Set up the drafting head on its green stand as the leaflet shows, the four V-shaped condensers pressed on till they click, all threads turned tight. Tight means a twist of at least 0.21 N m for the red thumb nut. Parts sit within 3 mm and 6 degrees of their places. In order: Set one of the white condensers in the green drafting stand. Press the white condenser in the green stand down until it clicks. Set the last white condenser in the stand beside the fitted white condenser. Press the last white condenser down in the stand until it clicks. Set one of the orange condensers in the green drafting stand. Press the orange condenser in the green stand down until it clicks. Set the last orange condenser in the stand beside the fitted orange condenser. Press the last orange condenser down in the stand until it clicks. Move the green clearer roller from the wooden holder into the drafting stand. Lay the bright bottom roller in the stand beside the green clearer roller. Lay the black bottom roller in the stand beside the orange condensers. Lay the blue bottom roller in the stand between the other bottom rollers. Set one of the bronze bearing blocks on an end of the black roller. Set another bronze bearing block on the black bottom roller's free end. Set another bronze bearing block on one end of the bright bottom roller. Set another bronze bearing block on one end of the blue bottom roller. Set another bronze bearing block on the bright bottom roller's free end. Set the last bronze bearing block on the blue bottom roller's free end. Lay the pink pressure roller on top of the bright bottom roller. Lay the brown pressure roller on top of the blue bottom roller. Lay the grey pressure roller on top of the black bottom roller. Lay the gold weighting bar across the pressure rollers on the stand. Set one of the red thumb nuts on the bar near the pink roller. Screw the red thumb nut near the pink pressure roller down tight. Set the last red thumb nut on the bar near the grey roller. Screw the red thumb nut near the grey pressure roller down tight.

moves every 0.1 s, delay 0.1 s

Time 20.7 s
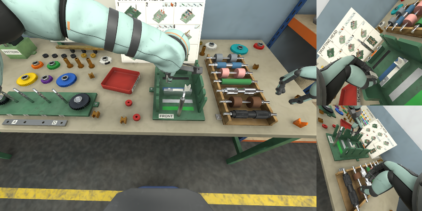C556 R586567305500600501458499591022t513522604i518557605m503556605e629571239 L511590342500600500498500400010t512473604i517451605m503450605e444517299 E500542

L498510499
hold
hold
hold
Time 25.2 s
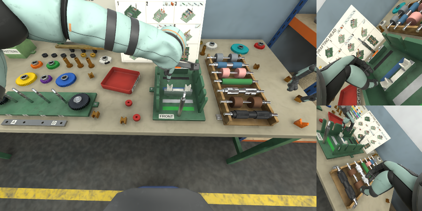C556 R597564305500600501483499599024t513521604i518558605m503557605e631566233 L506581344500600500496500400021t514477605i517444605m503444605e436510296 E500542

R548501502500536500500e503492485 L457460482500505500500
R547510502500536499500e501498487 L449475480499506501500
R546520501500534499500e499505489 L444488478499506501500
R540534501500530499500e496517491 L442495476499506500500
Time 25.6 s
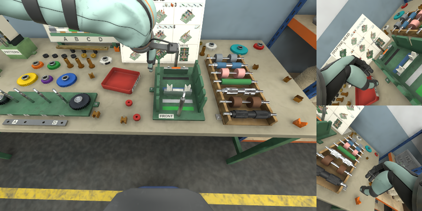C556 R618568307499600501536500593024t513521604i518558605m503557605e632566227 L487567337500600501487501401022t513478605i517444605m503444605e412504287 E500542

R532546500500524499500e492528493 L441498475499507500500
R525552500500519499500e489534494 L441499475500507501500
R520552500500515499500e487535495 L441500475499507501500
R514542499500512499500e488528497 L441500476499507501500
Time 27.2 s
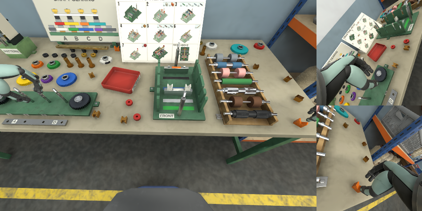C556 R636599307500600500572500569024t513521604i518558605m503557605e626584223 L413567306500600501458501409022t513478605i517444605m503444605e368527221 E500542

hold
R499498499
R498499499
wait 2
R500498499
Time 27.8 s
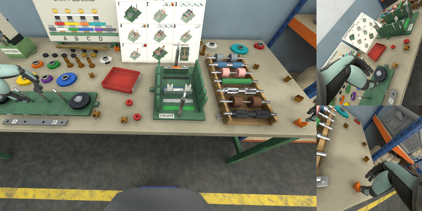C556 R635599307500600500572500569024t513521604i518558605m503557605e626584223 L413567306500600501458501409022t513478605i517444605m503444605e368527221 E500542

hold
R501505498
R502517497500499501500
R502525497
R502525498
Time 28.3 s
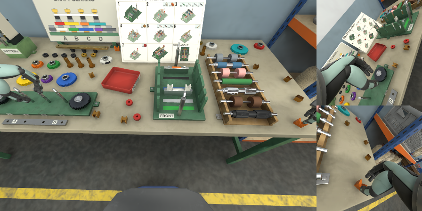C556 R636606307499600500572501570024t513521604i518558605m503557605e624588220 L413567306500600501458501409022t513478605i517444605m503444605e368527221 E500542

R501517499
R499507499
hold
hold
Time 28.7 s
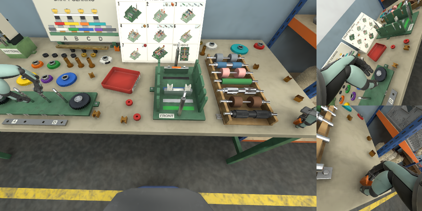C556 R636611307500600500572500570024t513521604i518558605m503557605e622590219 L413567306500600501458501409022t513478605i517444605m503444605e368527221 E500542

hold
Rt500505500i500495500m500495500
hold
Ri500495500m500495500
Rt500504500i500495500m500495500
Rt500503500i500495500m500495500
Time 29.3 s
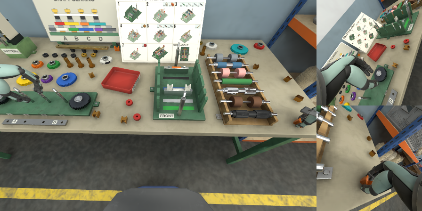C556 R636611307500600500572500570014t513525604i518553605m503552605e622590219 L413567306500600501458501409022t513478605i517444605m503444605e368527221 E500542

Rt500503500i500494500m500495500
Rt500501499i500498499m500500499
Rt500506498i500497498m501500499
Rt501511497i500495498m501499499
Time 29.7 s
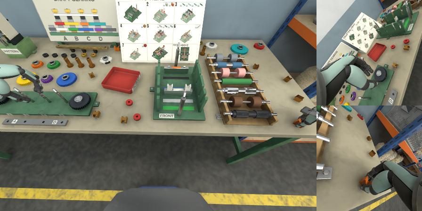C556 R636610307500600500572500570012t513525604i518549606m503549605e622590219 L413567306500600501458501409022t513478605i517444605m503444605e368527221 E500542

Rt501511497i500494498m500497499
R500491499
R500478499i499493497m500495498
R500464499t501510497
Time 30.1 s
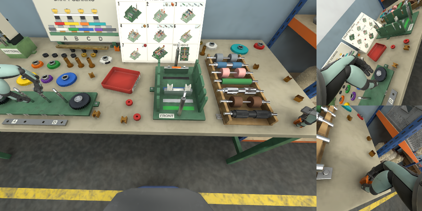C556 R636608307499600500572500570010t513527604i518550605m503550605e623588220 L413567306500600501458501409022t513478605i517444605m503444605e367527221 E500542

R500451500i499493498
R496444502e516466516
R489445506500498500500e515462519 Le499502503
R477459514500495500500e512464522
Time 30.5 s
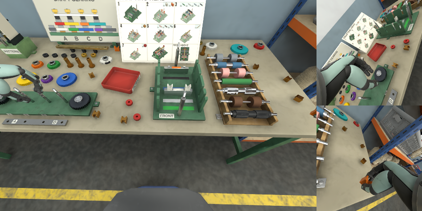C556 R635587308500600500571500570010t513527604i518549605m503550605e630574226 L413567307500600501458501409022t513478605i517444605m503444605e367527221 E500542

R463479524499492500500e507472528
R454492530500490500500e501479534
R451497532500489500500e497485537
R451499532501489501500e493492540
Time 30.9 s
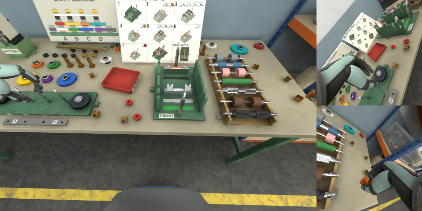C556 R618579319501600499562500578010t513527604i518549605m503550605e631564240 L413567307500600501458501409022t513478605i517444605m503444605e367528221 E500542

R451499532501490501500e488500544
R451499532501489501500e483506546 L500498499
R450499532501489501500e478510547
R449500532501489501500e473513546
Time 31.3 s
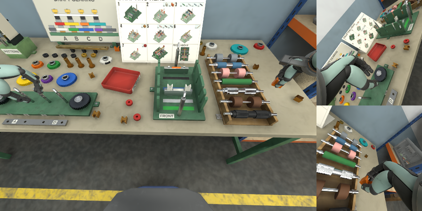C556 R597579333501600499549500587010t513527604i518549605m503550605e625564259 L413567306500600501458501409022t513478605i517444605m503444605e367528221 E500542

R449499532501489501500e468513545
R449499533501489501500e465512543
R449500532501489501500e462510541
R449499532501489500500e460508538
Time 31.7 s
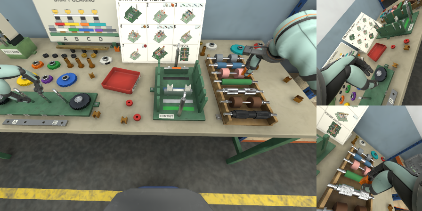C556 R576579348500600499535501594010t513527604i518549605m503550605e610568278 L413567306500600501458501409022t513478605i517444605m503444605e367528221 E500542

R450499532501489500500e458505534
R449499532501489501500e456503531
R449499531501489501500
R450500531501489500500
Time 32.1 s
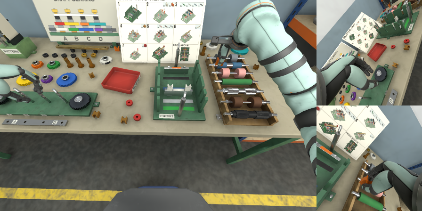C556 R554579362500600499520501598010t513527604i518549605m503550605e592568291 L413567306500600501458501409022t513478605i517444605m503444605e368528220 E500542

R450500532501489500500
R455509528501490501500
R465525521502492500500
R478533513502495500500
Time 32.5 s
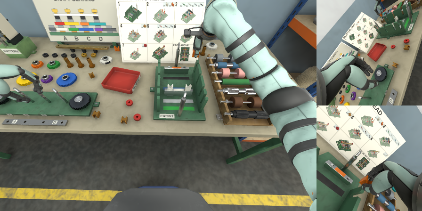C556 R535582375500600498506502600010t513527604i518549605m503550605e576566298 L413567306500600501458501409022t513478605i517444605m503444605e368528220 E500542

R491531505
R498522500
R499510498
hold
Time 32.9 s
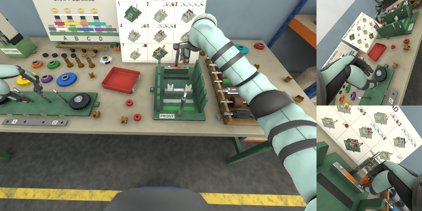C556 R531594377500600499503501600010t513527604i518549605m503550605e574571297 L413567306500600501458501409022t513478605i517444605m503444605e368528220 E500542

R500498498500499500500
hold
hold
hold
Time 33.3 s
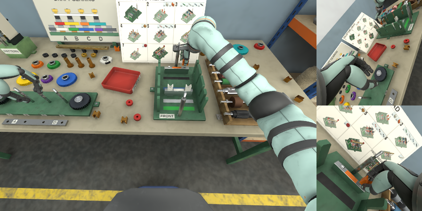C556 R531594377500600499502501600010t513527604i518549605m503550605e574571297 L413567306500600501458501409022t513478605i517444605m503444605e368528220 E500542

hold
R502499499
hold
hold
R501498499
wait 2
R500502498502498502500t502510497m500497499
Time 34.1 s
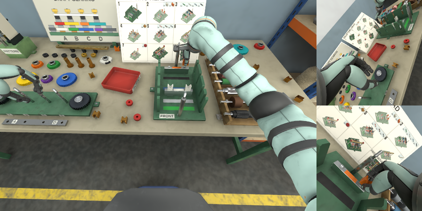C556 R531594378500600499502501600010t513527604i518549605m503550605e574571297 L413567306500600501458501409022t513478605i517444605m503444605e368528220 E500542

R500505498503496502500
R501505499
R501505499501499501500
R501505499
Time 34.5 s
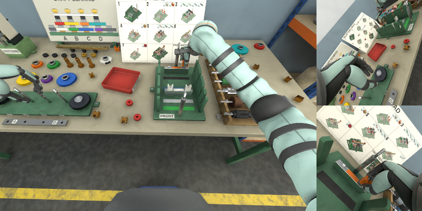C556 R531597378498600502498498600010t513527604i518549605m503550605e576573296 L413567306500600501458501409022t513478605i517444605m503444605e368528220 E500542

R501504499
hold
hold
R501499498
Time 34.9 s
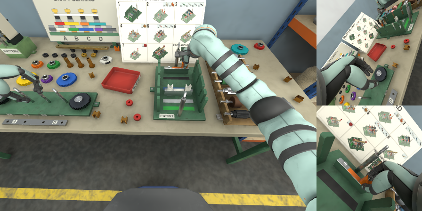C556 R531599377498600502498498600010t513527604i518550605m503550605e576574296 L413567306500600501458501409022t513478605i517444605m503444605e368528220 E500542

hold
Rt501508498i500495498
Rt500502500i500498500m500499500
Rt500499500i500501500m500501500
Rt500499500i500501500
Rt500498500i500502500m500502500
Rt500498500i500502500m500503500
Rt500496500i500504500m500504500
Rt500497500i500505500m500505500
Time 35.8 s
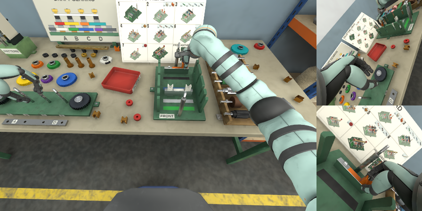C556 R531599377498600502498498600017t513524604i518553606m503553605e576574295 L413567306500600501458501409022t513478605i517444605m503444605e368528220 E500542

hold
hold
R501496499
R501486500500501500500
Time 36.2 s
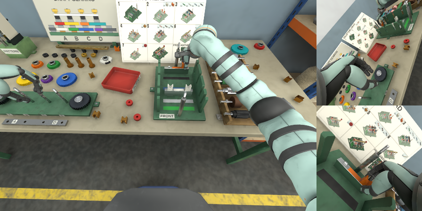C556 R531599377498600502498498600022t513522604i518557606m503557605e576574296 L413567306500600501458501409022t513478605i517444605m503444605e368528220 E500542

R501478502
R501487507498502499500
R502501511498503498500
R501507507499502498500
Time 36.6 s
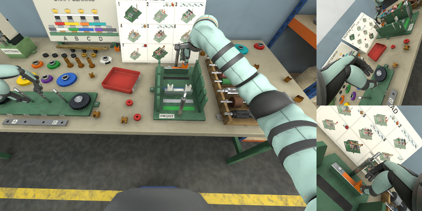C556 R531595381500600500501500600022t513522604i518557606m503557605e573570298 L413567306500600501458501409022t513478605i517444605m503444605e368528220 E500542

R501506502
R501508499
R502510499
R502512500
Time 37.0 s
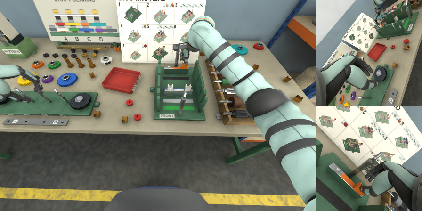C556 R531595382500600500502500600022t512523604i518557606m503557605e572570300 L413567307500600501458501409022t513478605i517444605m503444605e368528222 E500542

R502513501
R502513501
hold
hold
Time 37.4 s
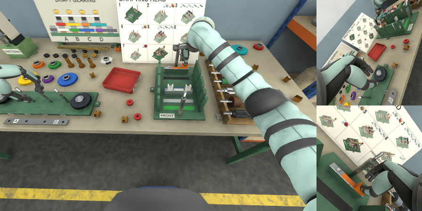C556 R531596383500600499502501600022t512522604i518557606m503557605e571569300 L413567307500600501458501409022t513478605i517444605m503444605e368528223 E500542

Rt502499502 Lt499501500i500498501
Lt499508501i499490502m500507495
Lt500519501i498479501m501516481
Lt500527499i496473498m502517469
Rt503499501 Lt500525497i496478496m502510467
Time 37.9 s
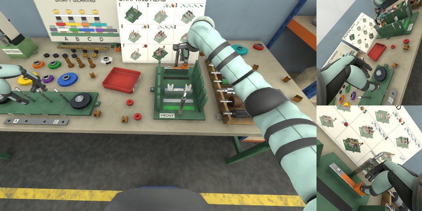C556 R531596383500600499502501600022t512523605i518557606m503557605e571569300 L413567307500600501458501409040t513494606i515424607m504459587e368528223 E500542

Lm501504477
Lm500502490
Lm500501495
Li500499500
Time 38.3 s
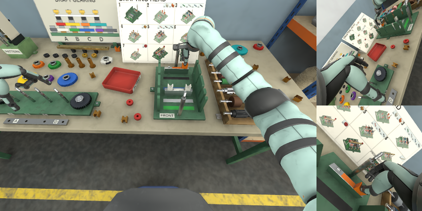C556 R531595383500600499502501600022t512523605i518557606m503557605e571569300 L413567307500600501458501409060t512510603i513412604m505463564e368528223 E500542

Rt503498501 Lm500500498
hold
Rt504498501
Lt500499501
R502510500 Lt500489502i500506502
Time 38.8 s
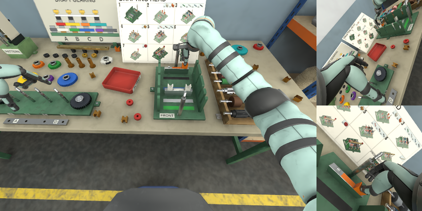C556 R531595383500600499502501600022t512522605i518557606m503557605e571569300 L413567307500600501458501409060t512510603i513411604m505463562e368528223 E500542

R502504500 Lt500483501i500511501
R504494497 L496495504500498500500i500511501
R506482493t503498500 L487489507501494500500t500490500i500511500
R511467483501498501500t500499500 L473488512502488500500t500490500i500511500
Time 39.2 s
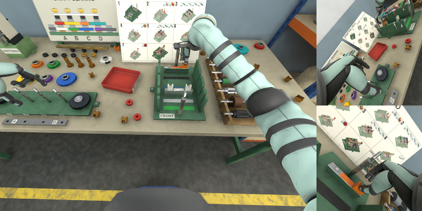C556 R532592380500600499502501600024t516521605i518557606m503557605e573568298 L410565308500600501462501408038t512494604i513424605m505463562e368527220 E500542

R519458471501495501500t498501499 L458493518503482500500t500486500i500512500
R525457464500494500500e535492491 L450497524504479500500t500488500i500512500
R528461462499494500500t498501500 L447499527504477500500i500511500
R531469459499493500500t499500500 L447500528504477500500t500499499i500504499
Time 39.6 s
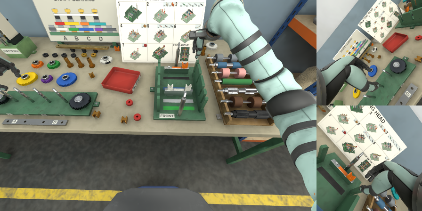C556 R542574367500600501494499600023t514522605i518557606m503557605e588566295 L389563319501600506491506401017t512481605i513438606m505463562e368526222 E500542

R533476455499492500500t499500500 L447500528504477501500t500501500i500502500
R535483452499492500500 L448501527504477502500t501500500i500502500
R537490450499492500500 L449503526504477502500t501495499i501507499m500500499
R537496450499492500500e541501461 L456504523503480502500t501500500i500501500m501500500
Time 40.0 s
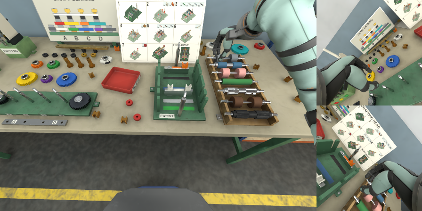C556 R556567346500600502482498598023t513522605i518557606m503557605e608564282 L366564331498599511525511404015t513480604i513442605m505463562e368524229 E500542

R537499450498491500500e538503457 L467504517503485502500t500496499i500504499m500500499
R537499450498491500500e535503453 L480503510502491502500t500502501i500498501m500500501
R536500450499492500500e531504450 L493501504t500497500i500503500m499500500
R536500450499492500500e526506448 Lt500493499i500506499m500500498
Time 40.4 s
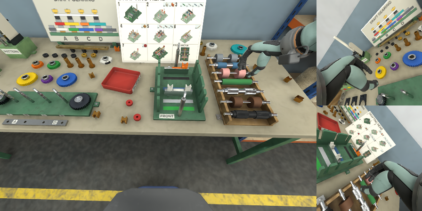C556 R572567325500600502470498595023t513522605i518557606m503557605e623566261 L356566336495599512538513409013t513479604i513443605m505463562e369523235 E500542

R536500450499491500500e519510449 Lt500501500i500499500m500500501
R531499457499492500500e512511456 Lt500503500m500500501
R523500468498495500500e506509469
R514500481498497499500
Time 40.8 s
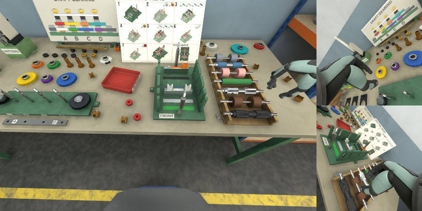C556 R585567308499600502460498591023t513522605i518557606m503557605e629571242 L356566337494599513538514409013t513479604i513443605m505463562e368523235 E500542

R506500492
hold
L500499499
hold
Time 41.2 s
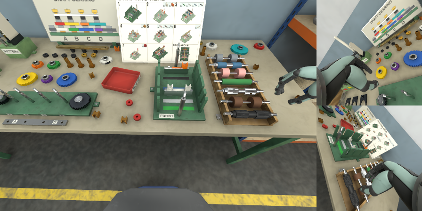C556 R586567306500600500458500591023t513522605i518557606m503557605e629571240 L356566337494599512538514409014t513479604i513442605m505463562e369523235 E500542

B501499496
B505496484
B509493469
B513490455
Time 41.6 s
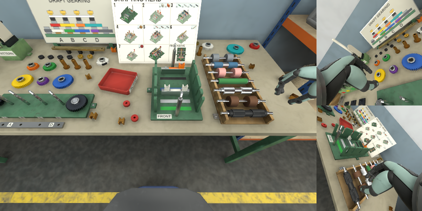C556 R586567306500600501459500591023t513522605i518557606m503557605e630571241 L356566337494599513538514409014t513479604i513442605m505463562e369523237 E500542

B517487444
B519484436
B520483431
B520483431
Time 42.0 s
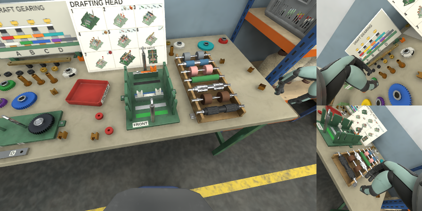C556 R586567306500600500459500591023t513522605i518557606m503557605e630571240 L356566337494599512538514409014t513479604i513442605m505463562e369523235 E500542

B519484434
R500498498 B517486441
B514489452
B510491464
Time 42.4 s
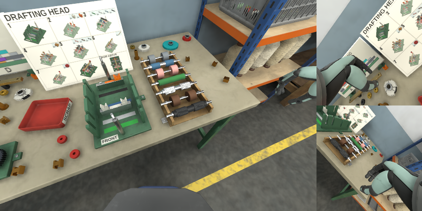C556 R586568305500600500458500591023t513522605i518557606m503557605e628571241 L356566336494599512538514409014t513479604i513442605m505463562e367523231 E500542

B506495479
hold
hold
hold
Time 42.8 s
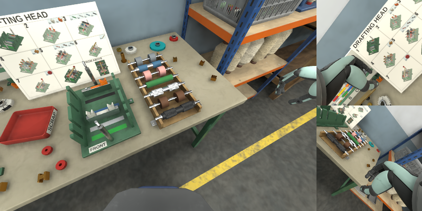C556 R586567305500600500458500591023t513522605i518557606m503557605e629571240 L356566336494599512538514409014t513479604i513442605m505463562e368523235 E500542

hold
hold
hold
hold
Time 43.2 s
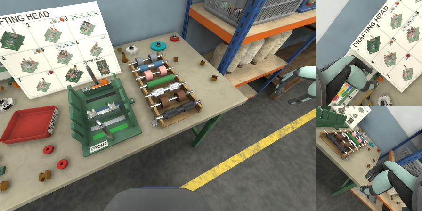C556 R586567306500600500459500591023t513522605i518557606m503557605e629571240 L356566337494599512538514409014t513479604i513442605m505463562e368523235 E500542

hold
L494493504
L486488510
L474490520
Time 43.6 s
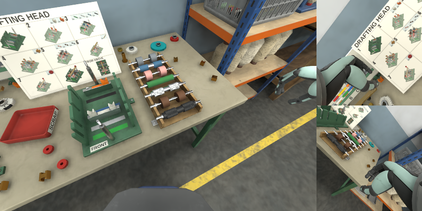C556 R586567306500600500459500591023t513522605i518557606m503557605e630571240 L353564339494599512538514409014t513479604i513442605m505463562e369522238 E500542

L465498528
L464513529501499500500
L468528525
L476540517
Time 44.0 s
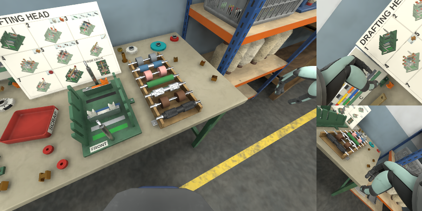C556 R586567306500600500459500591023t513522605i518557606m503557605e629571240 L338570351495599512539513409014t513479604i513442605m505463562e373524254 E500542

L484547511
L489550507
L491549505
L493539504
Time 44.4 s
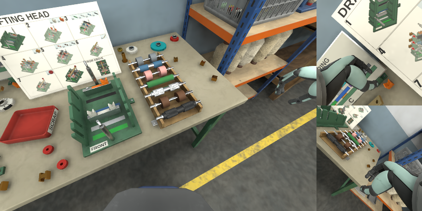C556 R586567305500600500458500591023t513522605i518557606m503557605e630571240 L332591355495599513539514409014t513479604i513442605m505463562e375535264 E500542

L496526503
L498512500
L500502499
hold
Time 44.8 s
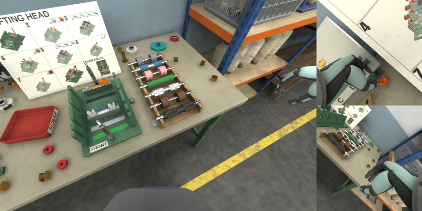C556 R586567305500600500459500591023t513522605i518557606m503557605e630571240 L331599356495599513539514409014t513479604i513442605m505463562e376540267 E500542

hold
hold
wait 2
L502497499
hold
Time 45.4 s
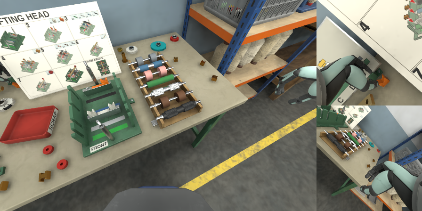C556 R586567305500600500459500591023t513522605i518557606m503557605e630571240 L331599357494599513539514409014t513479604i513442605m505463562e376540267 E500542

hold
hold
L502511500
L503524501e505515511
L502526501e506517510
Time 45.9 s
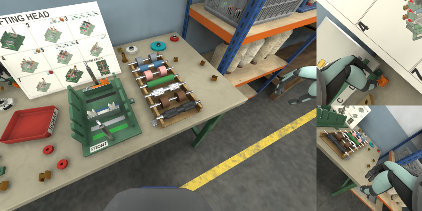C556 R586567306500600500459500591023t513522605i518557606m503557605e629571240 L332603357494599513539514409014t513479604i513442605m505463562e376543269 E500542

L501522500e505517509
L501513499
hold
L501499499500500500500
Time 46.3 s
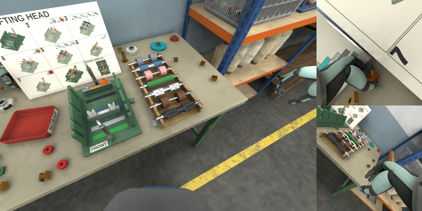C556 R586567305500600500459500591023t513522605i518557606m503557605e629571240 L332611357494599513539514409013t513479604i513442605m505463562e377547270 E500542

hold
Lt500500501i499500500
Lt500499501i499502500
Lt500496500i500504500
